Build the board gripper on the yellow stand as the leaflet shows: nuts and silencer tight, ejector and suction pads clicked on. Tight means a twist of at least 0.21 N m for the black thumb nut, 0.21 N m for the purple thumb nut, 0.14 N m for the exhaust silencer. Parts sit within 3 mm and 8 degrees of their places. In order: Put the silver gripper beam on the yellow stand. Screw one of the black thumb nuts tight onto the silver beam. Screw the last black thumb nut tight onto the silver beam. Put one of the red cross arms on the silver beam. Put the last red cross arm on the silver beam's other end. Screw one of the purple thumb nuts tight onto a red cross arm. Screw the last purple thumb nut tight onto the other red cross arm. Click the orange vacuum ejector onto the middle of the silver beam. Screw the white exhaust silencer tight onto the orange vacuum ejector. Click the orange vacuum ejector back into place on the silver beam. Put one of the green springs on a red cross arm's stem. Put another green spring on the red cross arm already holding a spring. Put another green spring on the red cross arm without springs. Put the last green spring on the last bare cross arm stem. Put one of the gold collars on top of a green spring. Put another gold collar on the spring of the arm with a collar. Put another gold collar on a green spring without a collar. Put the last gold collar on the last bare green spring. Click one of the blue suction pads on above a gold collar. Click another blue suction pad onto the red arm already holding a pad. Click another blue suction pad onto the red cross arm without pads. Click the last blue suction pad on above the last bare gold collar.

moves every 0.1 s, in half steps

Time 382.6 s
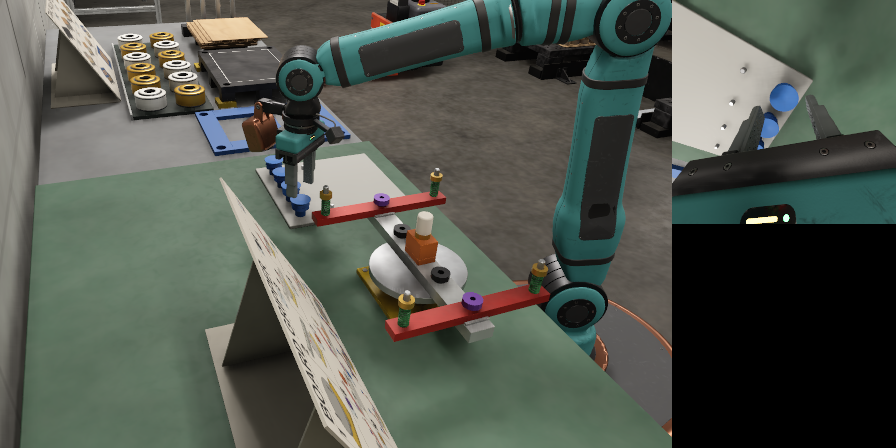C533 R488644502500600500454500411055

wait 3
R502506499
R502518499
R502536499
R502550499
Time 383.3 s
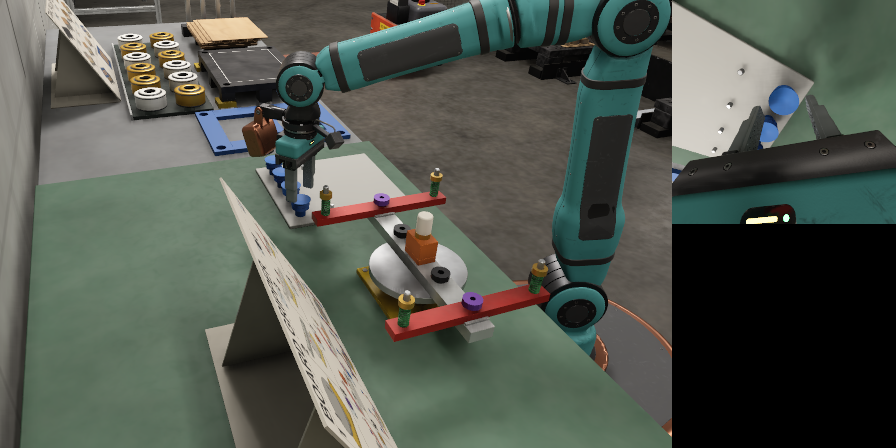C533 R488648502500600500454500411055

R504550498
R504540498
R504522498
hold
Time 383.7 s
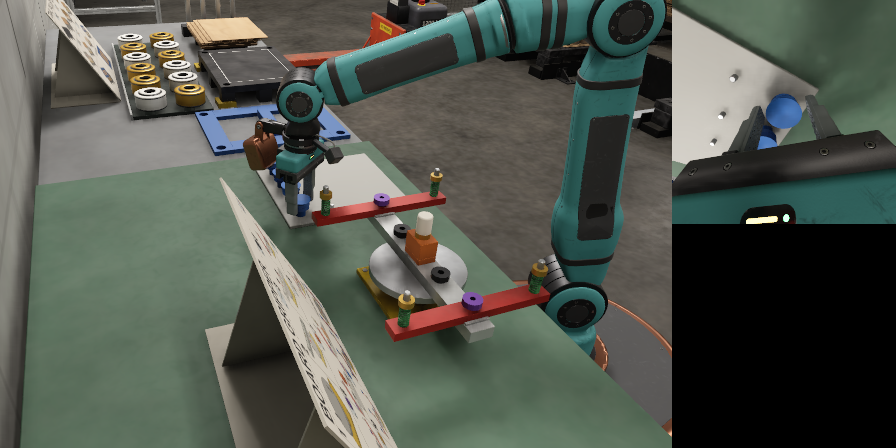C533 R488655502500600500454500411055

hold
hold
R502498499500500500475
hold
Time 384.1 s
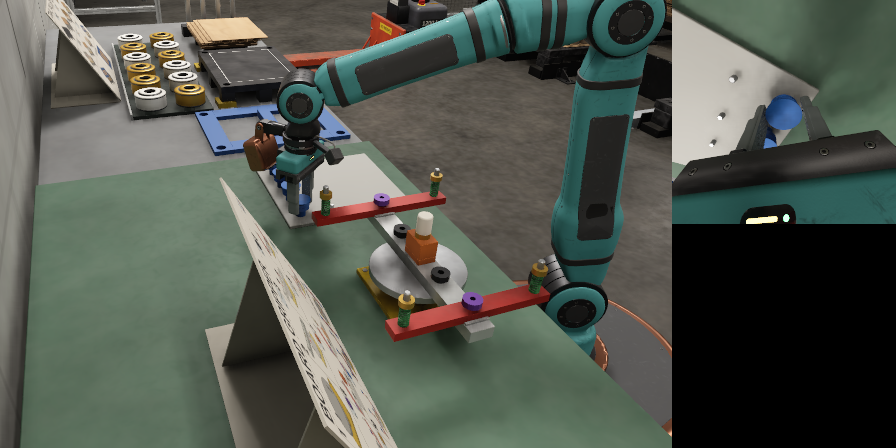C533 R488655502500600500454500411040

hold
hold
hold
hold
R502484499
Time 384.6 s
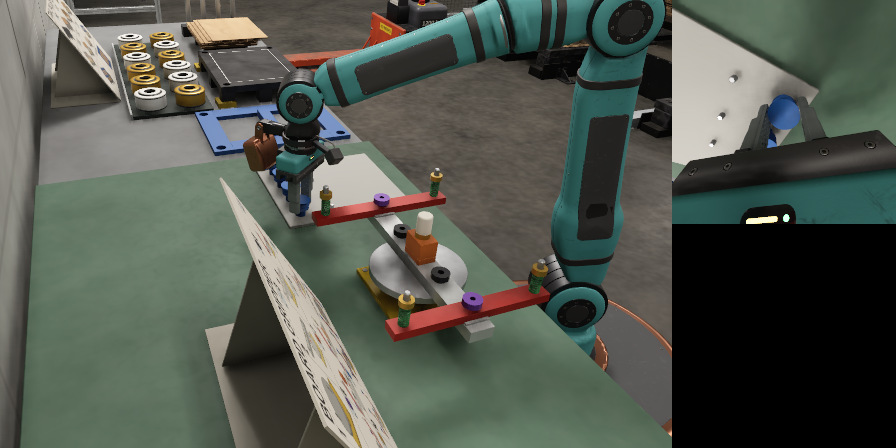C533 R488655502500600500454500411035

R502468499
R502438499
R503410501
R502382499
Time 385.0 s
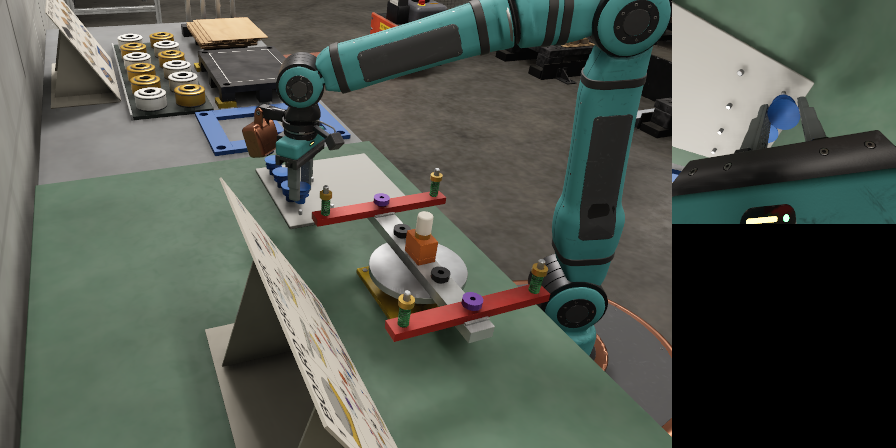C533 R488645502500600500454500411035

R505366497
R514362488
R528366476
R550384454
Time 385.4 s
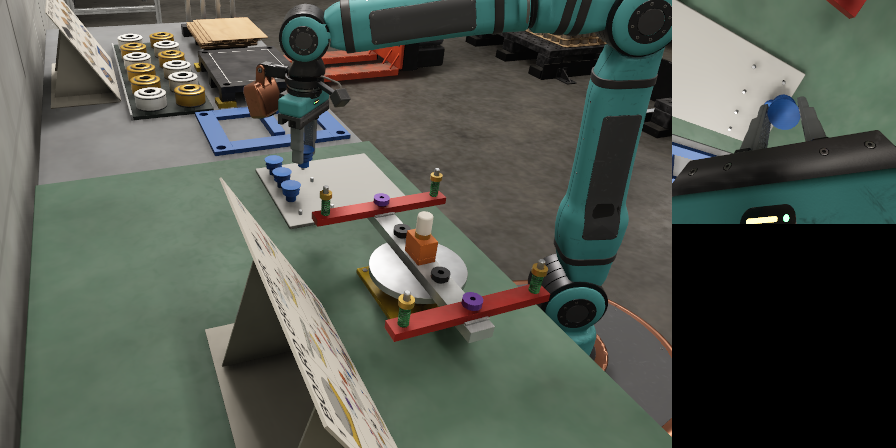C533 R490624500500600500454500411035

R572408434
R589440419
R600462410500498500500
R605478406
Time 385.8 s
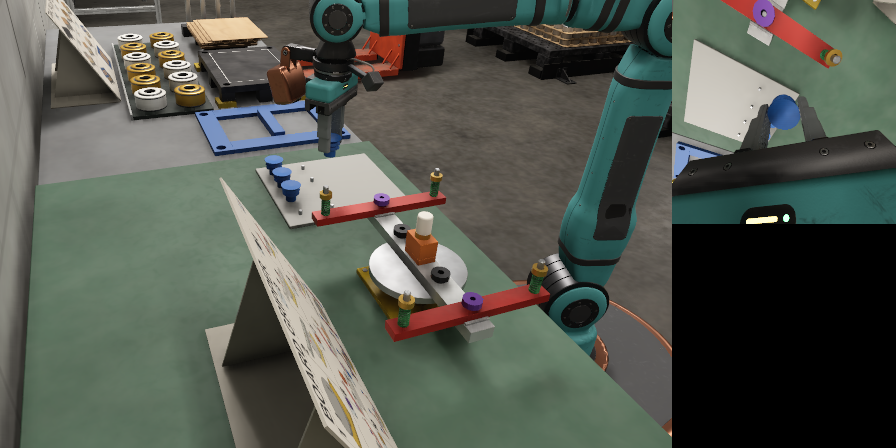C533 R504614487500600501454501411035

R607486402
R608490403
R608490403
R608490403
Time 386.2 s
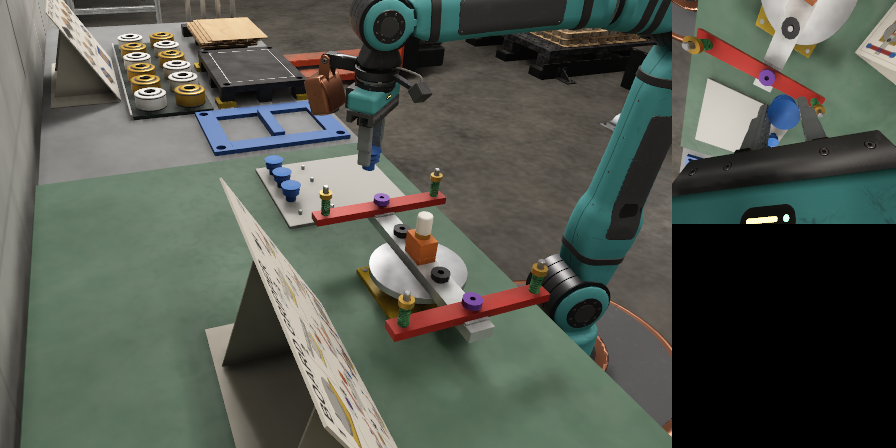C533 R521612471500600501455501411035

R608490403497498499500
R608490403
R607490402
R608490402
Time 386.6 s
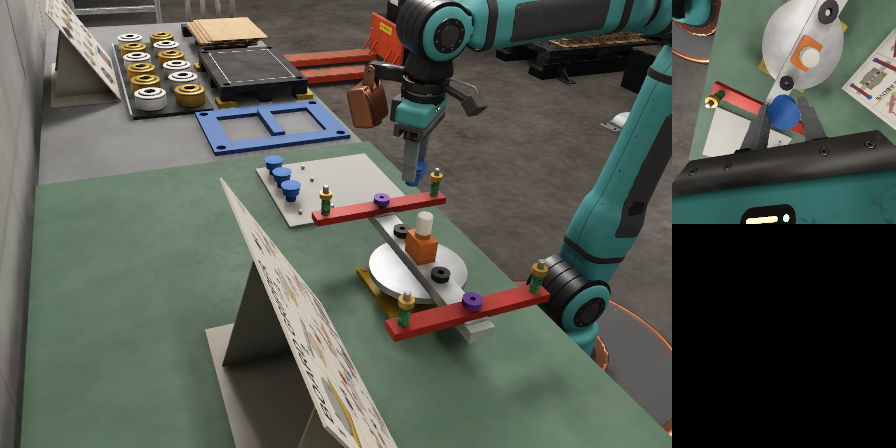C533 R538611456499600501456500410035

R608490402
R608490402
R608490402
R608490402
